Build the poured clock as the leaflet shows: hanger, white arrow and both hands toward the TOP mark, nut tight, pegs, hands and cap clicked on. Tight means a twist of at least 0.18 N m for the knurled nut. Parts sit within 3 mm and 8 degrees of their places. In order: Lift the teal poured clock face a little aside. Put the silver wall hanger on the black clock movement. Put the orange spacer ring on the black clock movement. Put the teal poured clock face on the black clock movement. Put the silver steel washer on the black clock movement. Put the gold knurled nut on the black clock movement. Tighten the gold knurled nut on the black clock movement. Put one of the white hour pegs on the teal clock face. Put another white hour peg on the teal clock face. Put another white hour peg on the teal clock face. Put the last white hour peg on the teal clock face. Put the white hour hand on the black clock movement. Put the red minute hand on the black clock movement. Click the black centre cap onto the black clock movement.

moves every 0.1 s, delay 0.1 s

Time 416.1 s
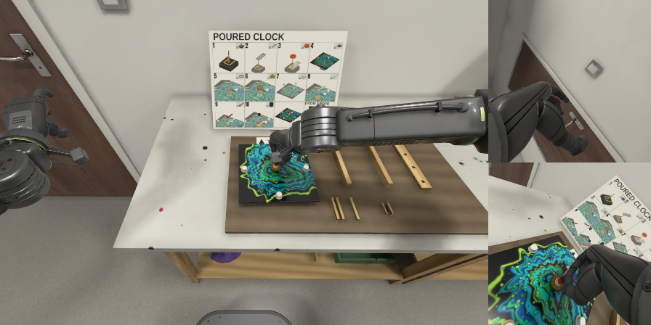C550 R523604342500600500465500594000t514534589i516542590m505537556r492535550l482534545e601540298 L399570346472557577520582446045t513500602i513421603m505463562r492466555l482467551e372555238 E500550

R501500500m500500498
Rm500501498
Ri502491495r499501499l500501499
hold
hold
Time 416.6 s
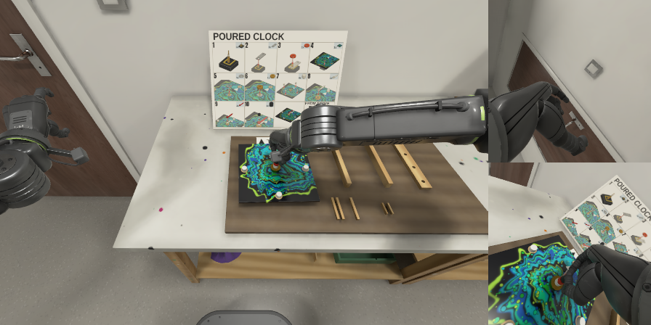C550 R523604342500600500466500594000t514534590i516542591m506537553r492535548l482535543e601539298 L399570346472557577520582446045t513500602i513421603m505463562r492466555l482467551e372555238 E500550

hold
R501501499
R501503499
R501504499
R501505499
R501507499
R501508499
R501509499
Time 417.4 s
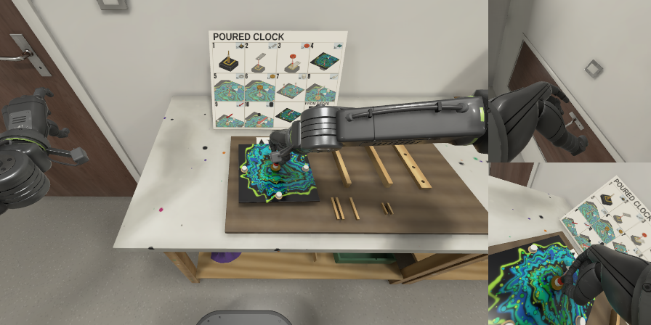C550 R523604342500600500466500594000t514534590i516542590m506538553r491536547l481535543e601540298 L399570346472557577520582446045t513500602i513421603m505463562r492466555l482467551e372555238 E500550

R501510499
R501512499
R501513499
R501514499
R501515499t502510496
R501500500500500500500
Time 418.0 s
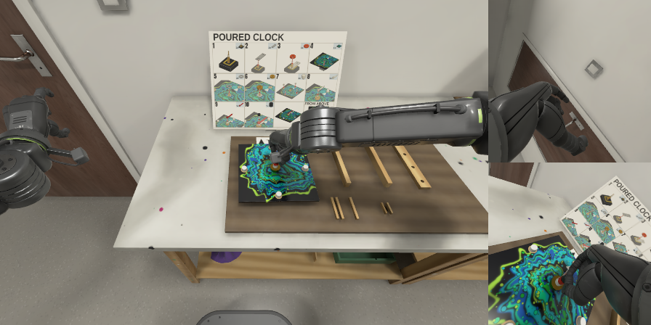C549 R523604343500600501465499594000t514534589i516542589m506538553r491536547l481535543e601540299 L399570346472557577520582446045t513500602i513421603m505463562r492466555l482467551e372555239 E500550

R501500500
hold
hold
hold
hold
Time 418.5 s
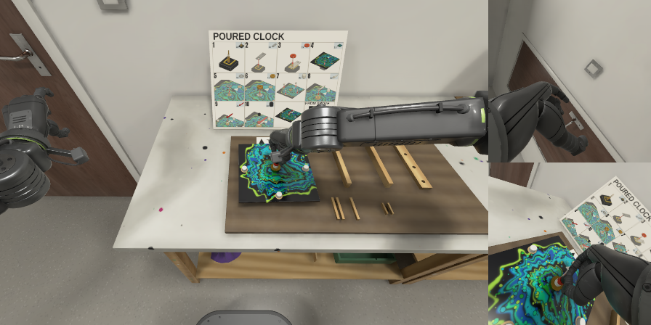C550 R523604342500600501465499594000t514534590i516542591m506538553r491536547l481535543e601540297 L399570346472557577520582446045t513500602i513421603m505463562r492466555l482467551e372555238 E500550

R501500499
hold
hold
hold
R501499499
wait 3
Rt502509494i502492494
R501501499t501504497i501498497m500500502r500500501l500500501
R501502499499500500500t500494499i499508500m500499503r501497503l501498504
Rt500487501i498516501m500499508r500498507
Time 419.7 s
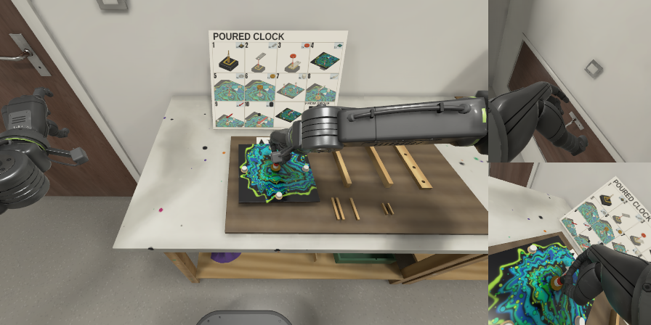C550 R523604342500600501465499594000t514534590i516542591m506538553r491536547l481535543e601540297 L399570345472557577520582446045t513500602i513421603m505463562r492466555l482467551e372555238 E500550

Rt500486502m500501506l500499503
Ri499511501m500500505r500500504l500500501
Rt500496500i500503500m500500503l500500501
R501500499r500500502l500500501
Rt500501500
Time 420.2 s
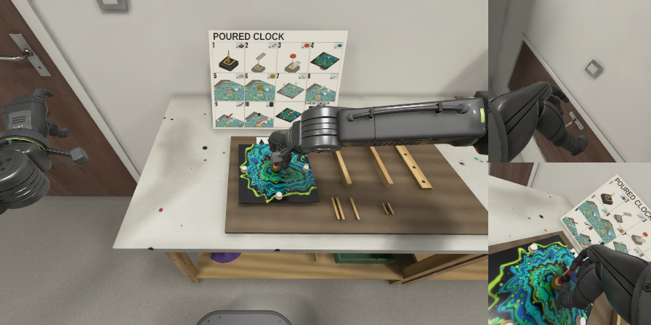C550 R523604342500600500465500594014t514521591i515558592m506537562r492534554l482534547e601540297 L399570345472557577520582446045t513500602i513421603m505463562r492466555l482467551e372555238 E500550

Rt500501500r500500501l500500501
Ri499499500l500500501
Rt500501500
Ri500499500
Rl501499501
R501499498
hold
R502501498
R501503498
R501504498
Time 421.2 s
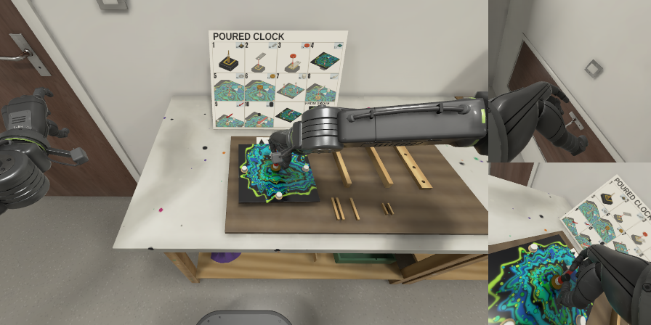C550 R523604341500600500465500594012t514522591i514557592m506537562r492534556l482533550e601540297 L399570345472557577520582446045t513500602i513421603m505463562r492466555l482467551e372555238 E500550

R501505499
R501505499
hold
hold
hold
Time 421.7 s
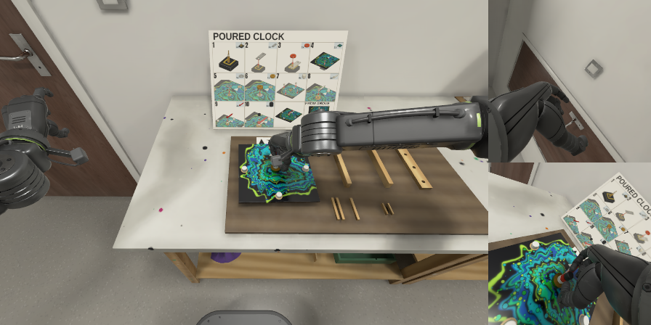C550 R523606341500600500465500594012t514522591i514557592m506537562r492534556l482533550e601542297 L399570345472557577520582446045t513500602i513421603m505463562r492466555l482467551e372555238 E500550

hold
R500499499t500504500i500495500
hold
R500498499i500495500
Rt501502500i501495500
Ri501495500
Rt500502500i500495500
